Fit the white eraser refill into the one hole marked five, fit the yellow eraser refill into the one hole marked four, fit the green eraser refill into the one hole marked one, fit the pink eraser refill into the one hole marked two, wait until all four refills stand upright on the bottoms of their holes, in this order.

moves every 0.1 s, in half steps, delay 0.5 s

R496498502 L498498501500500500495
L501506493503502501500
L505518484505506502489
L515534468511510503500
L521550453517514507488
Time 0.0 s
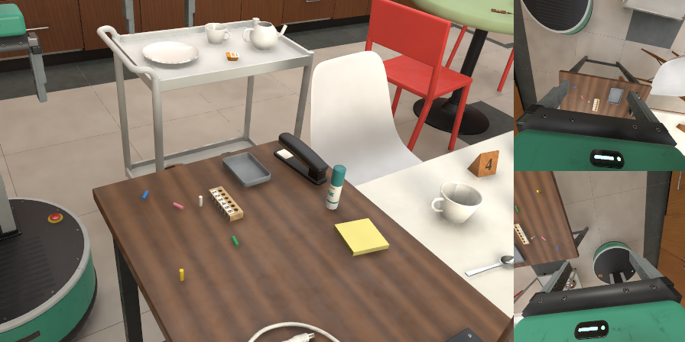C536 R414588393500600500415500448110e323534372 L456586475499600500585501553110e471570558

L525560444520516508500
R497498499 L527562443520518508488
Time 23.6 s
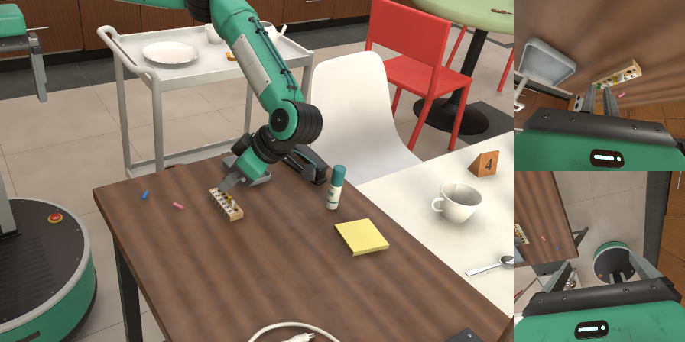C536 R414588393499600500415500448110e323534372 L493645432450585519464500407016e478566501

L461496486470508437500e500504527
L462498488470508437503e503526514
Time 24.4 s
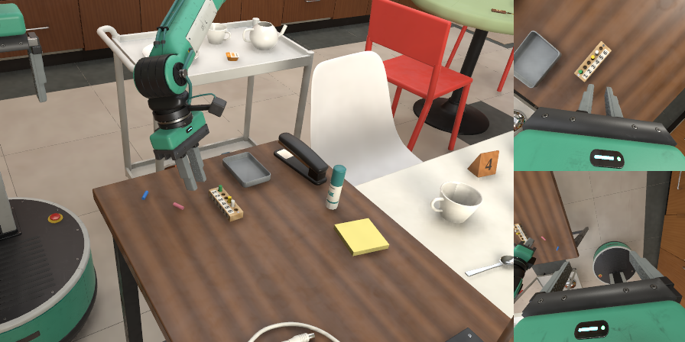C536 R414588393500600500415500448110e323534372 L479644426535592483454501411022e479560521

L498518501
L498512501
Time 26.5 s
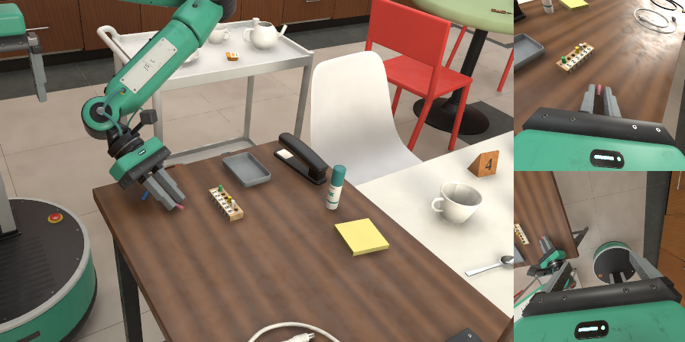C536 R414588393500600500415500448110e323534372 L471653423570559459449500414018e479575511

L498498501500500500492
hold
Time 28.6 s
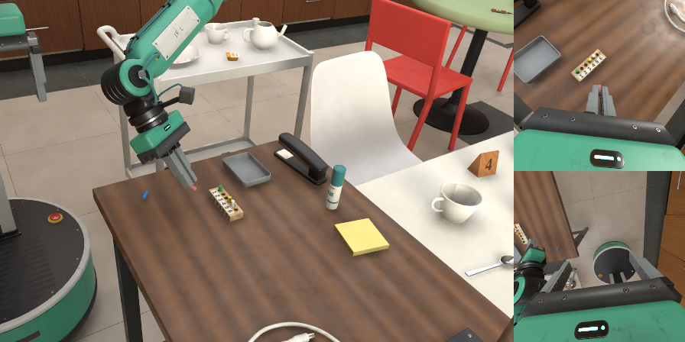C536 R414588393500600500415500448110e323534372 L479642425543589484467499406006e479565520

L529500512506476560500
L523500510504480552500
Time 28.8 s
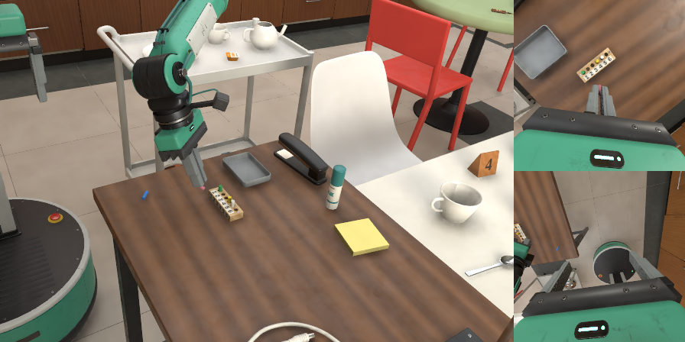C536 R414588393500600500415500448110e323534372 L483642426528596492474499403006e479565520

L515508508501486533500
L507516505500492518500
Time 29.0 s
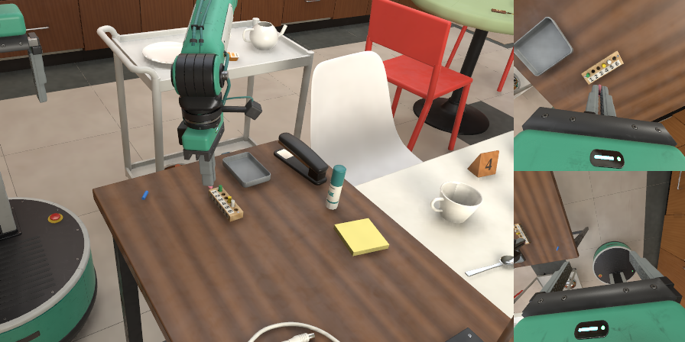C536 R414588393500600500415500448110e323534372 L488642428498600499487499401006e479565519

L501514502
L498510501
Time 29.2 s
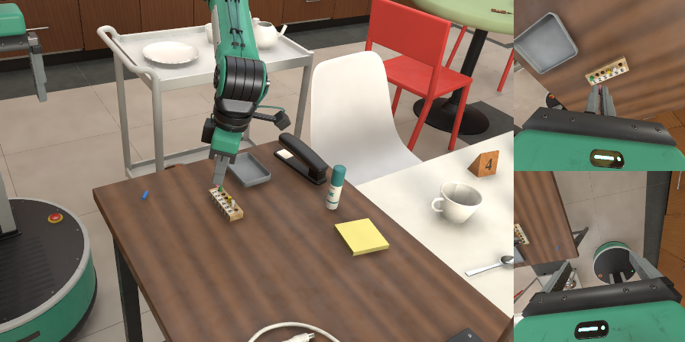C536 R414588393500600500415500448110e323534372 L491642429480598500494499400006e479567518

hold
hold
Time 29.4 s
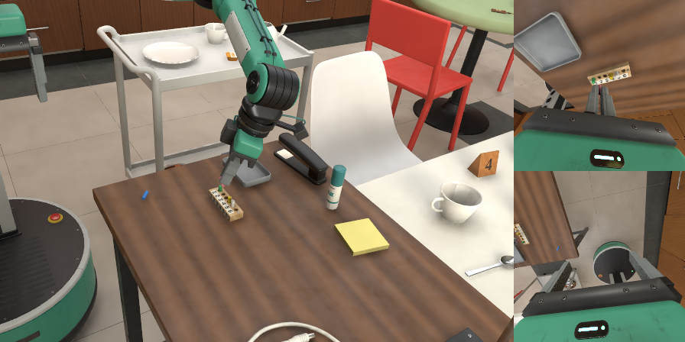C536 R414588393500600500415500448110e323534372 L494643430462592499502500400006e479571515

hold
L496500500
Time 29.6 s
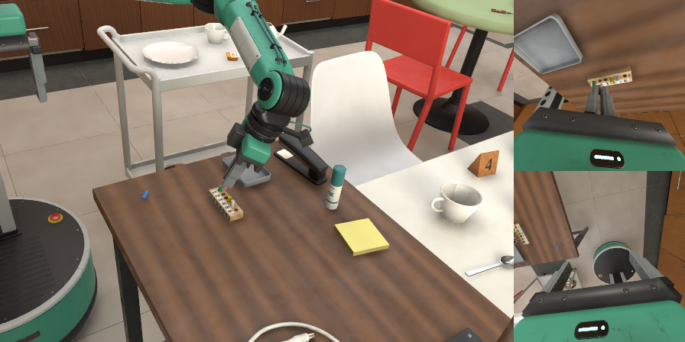C536 R414588393500600500415500448110e323534372 L495645430459591498504500400006e479572514

L495504498
L493508499
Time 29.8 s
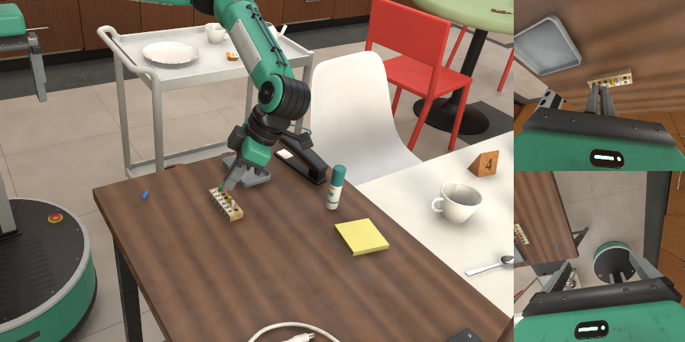C536 R414588393500600500415500448110e323534372 L495646430459591498503500400006e479572514

L494506501
L494502501
L494500501
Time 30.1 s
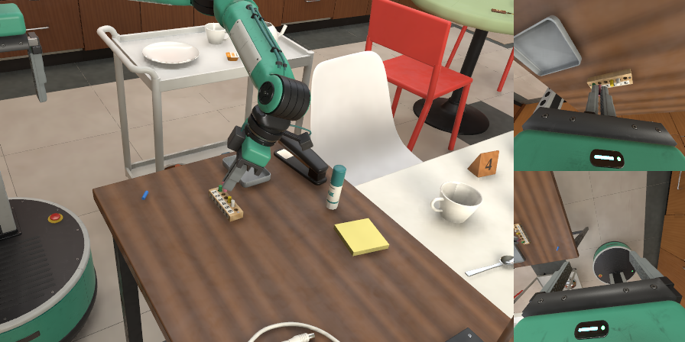C536 R414588393500600500415500448110e323534372 L495646430459591498504500400006e479572514

L494500501501500502500
L496502500499500512500
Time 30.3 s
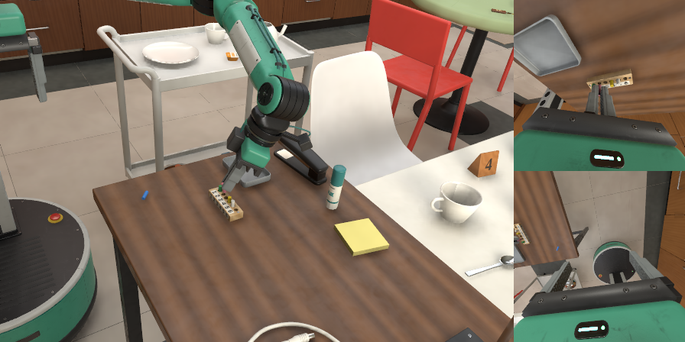C536 R414588393500600500415500448110e323534372 L494647430459591498503500400006e479573513

L496504500499500521500e499516471
L498506501498500523500
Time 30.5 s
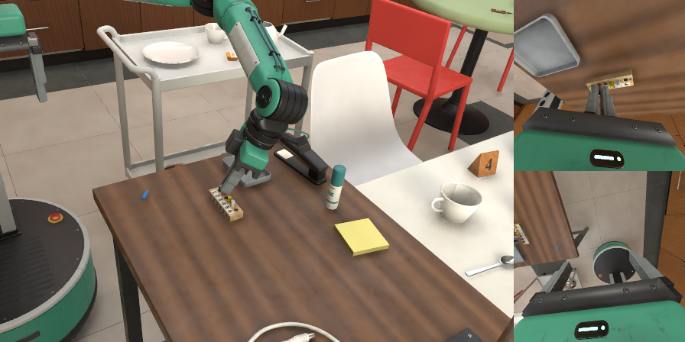C536 R414588393500600500415500448110e323534372 L494648430459591498503500400006e479573514

L498506501499500521500
L498508501500500518500
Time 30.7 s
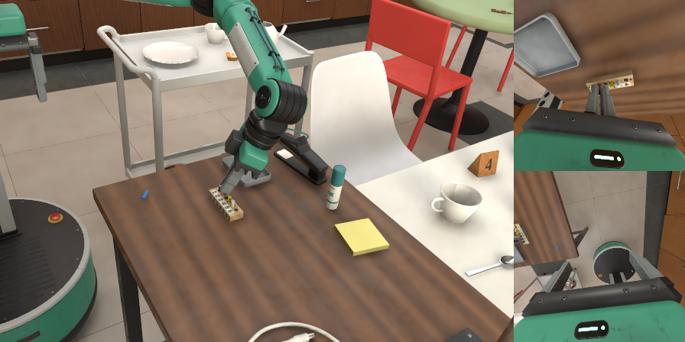C536 R414588393500600500415500448110e323534372 L494648430459591498504500400006e479573514

hold
L496504500499500503500
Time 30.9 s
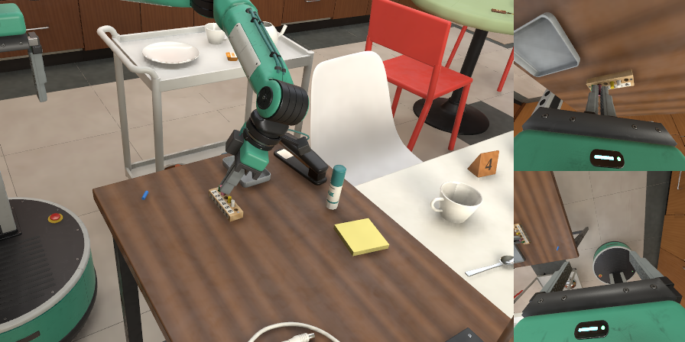C536 R414588393500600500415500448110e323534372 L494648430456590498503500400006e479574513

hold
hold
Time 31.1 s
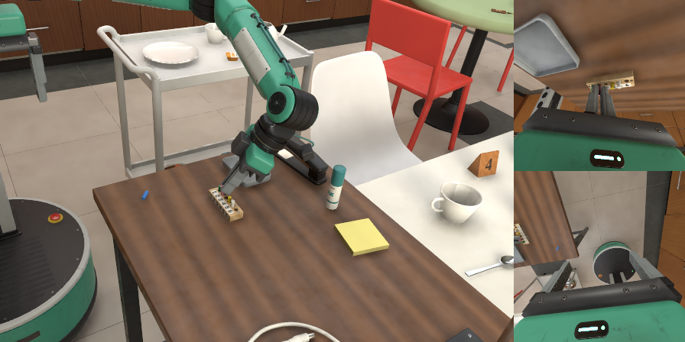C536 R414588393500600500415500448110e323535372 L494648430448585498504500400006e479575510

L497496499500500500514
L497496499500500500510
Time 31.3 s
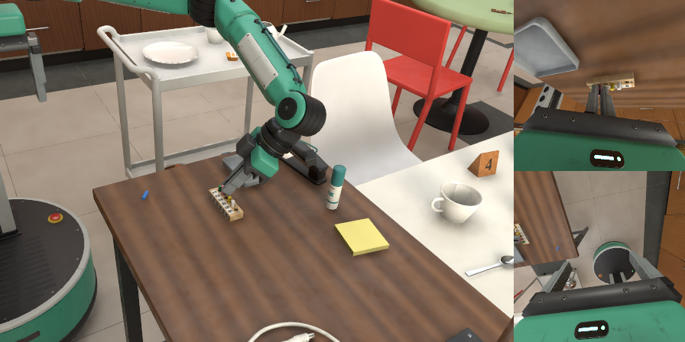C536 R414588393500600500415500448110e323534372 L494648430442581498504500400006e479577508

hold
hold
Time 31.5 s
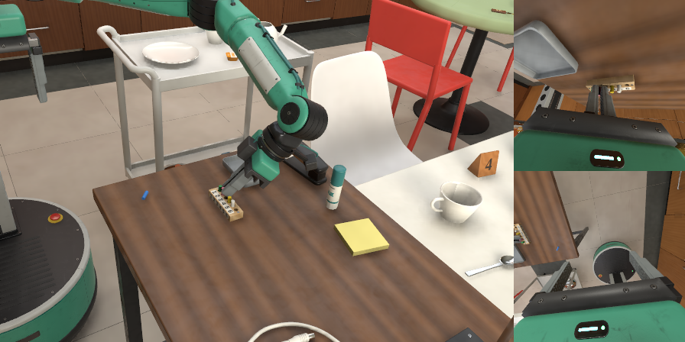C536 R414588393499600500415500448110e323535372 L494649430441581498503500400006e479578507

L498494501
L504482503
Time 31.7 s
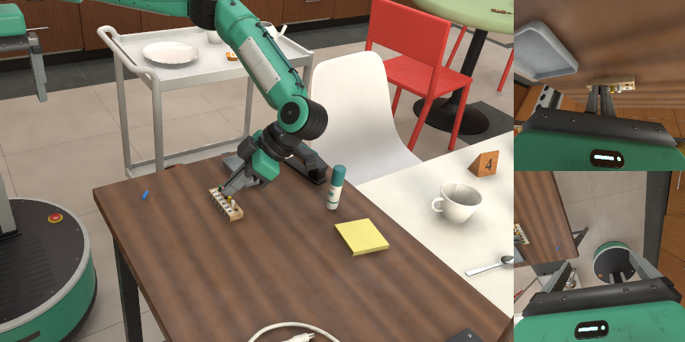C536 R414588393500600500415500448110e323534372 L494649430441581498504500400006e479578507

L509464504500500500521
L512444510e499476503
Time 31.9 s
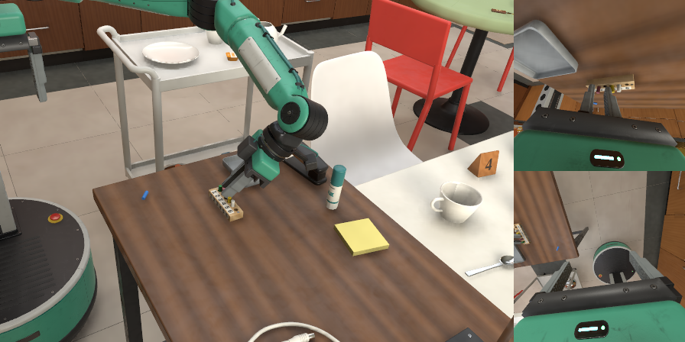C536 R414588393500600500415500448110e323534372 L494649430441581498503500400016e479578507

L511432517500500500540e502470508
L507430523502500499531
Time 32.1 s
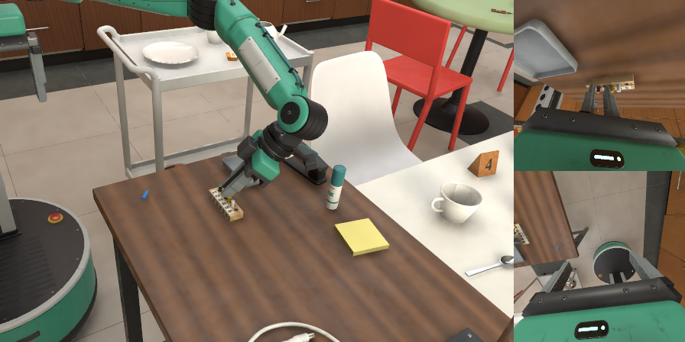C536 R414588393500600500415500448110e323534372 L494649430441581498503500400016e479578507

L505440522502500499522
L502454517
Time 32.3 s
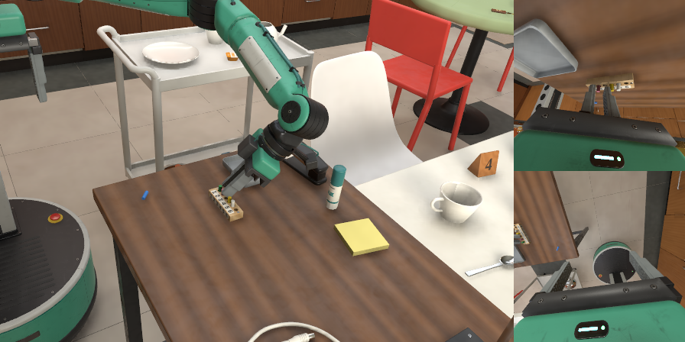C536 R414588393500600500415500448110e323534372 L495648430441581498503500400016e479578507

L498472510
L498486505
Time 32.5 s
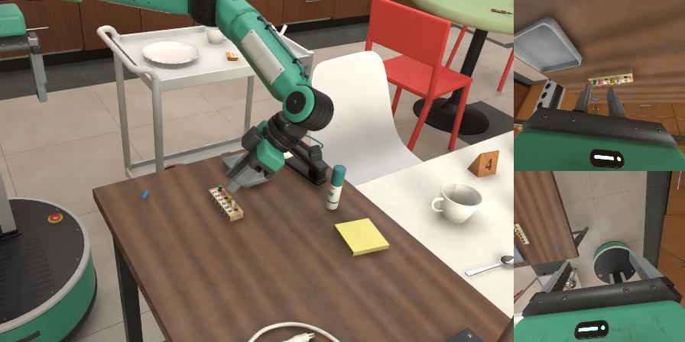C536 R414588393500600500415500448110e323534372 L497640431441581498504500400047e479573510

hold
hold
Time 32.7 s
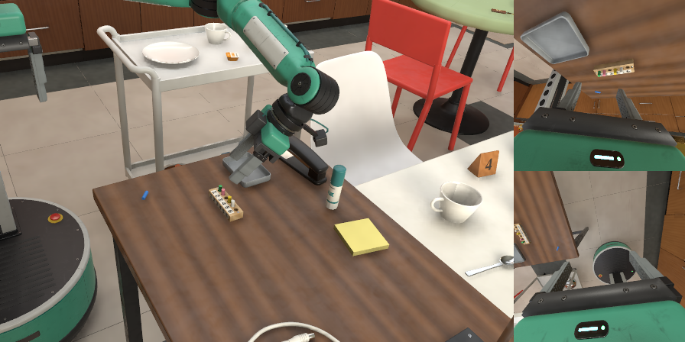C536 R414588393500600500415500448110e323534372 L498633434441581498504500400078e479571512

hold
hold
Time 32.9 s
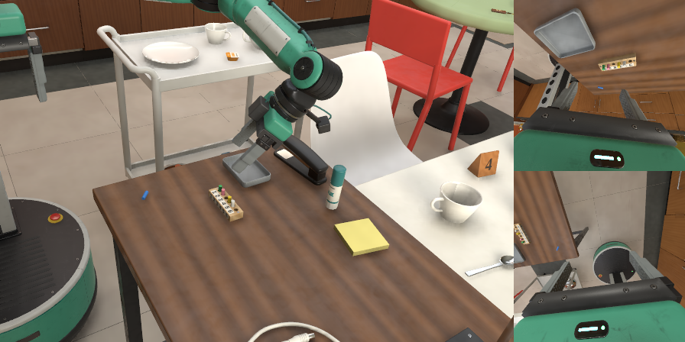C536 R414588393500600500415500448110e323534372 L498630435441581498504500400080e479570513

hold
hold
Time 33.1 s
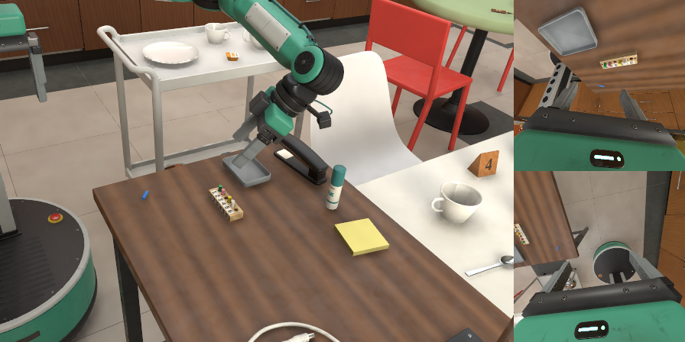C536 R414588393500600500415500448110e323534372 L498629436441581498504500400080e479570514

hold
hold
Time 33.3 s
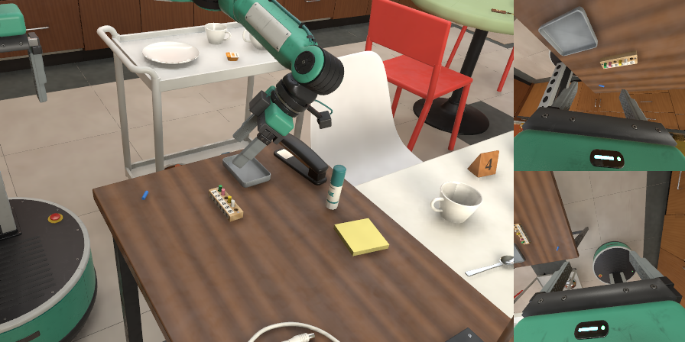C536 R414588393500600500415500448110e323534372 L498629436441581498504500400080e479570514

hold
hold
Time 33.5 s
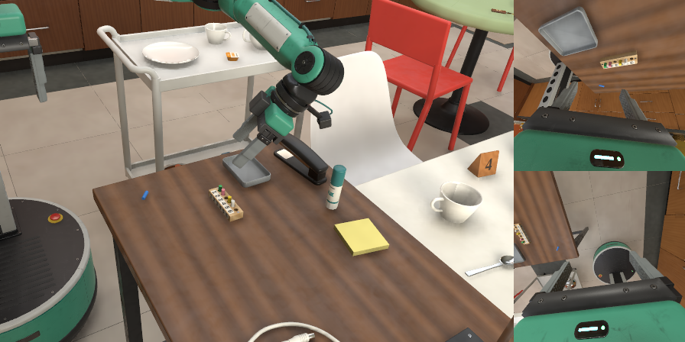C536 R414588393500600500415500448110e323534372 L498629436441581498504500400080e479570514

hold
hold
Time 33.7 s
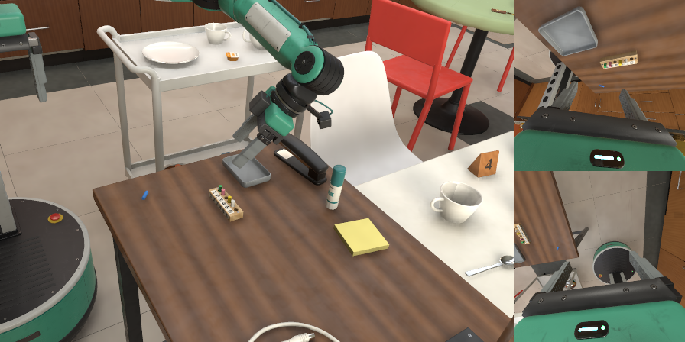C536 R414588393500600500415500448110e323534372 L498629436441581498504500400080e479570514

L498496501
hold
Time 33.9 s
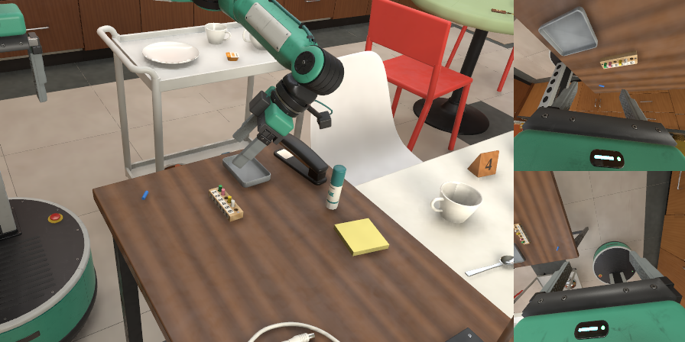C536 R414588393500600500415500448110e323534372 L498629436441581498504500400080e479570514

hold
hold
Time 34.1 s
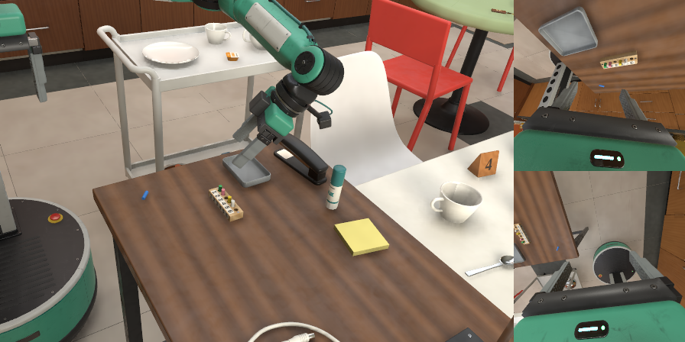C536 R414588393500600500415500448110e323534372 L498629436441581498504500400080e479570514

hold
hold
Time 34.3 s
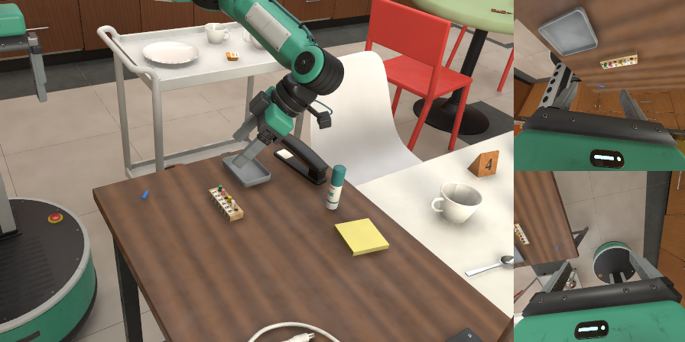C536 R414588393500600500415500448110e323534372 L498629436441581498504500400080e479570514

hold
hold
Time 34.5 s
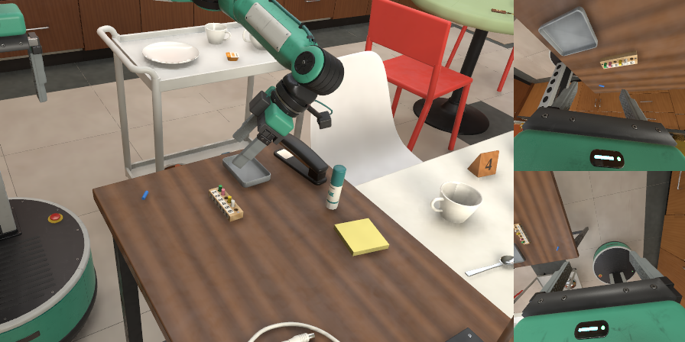C536 R414588393500600500415500448110e323534372 L498629436441581498504500400080e479570514

done
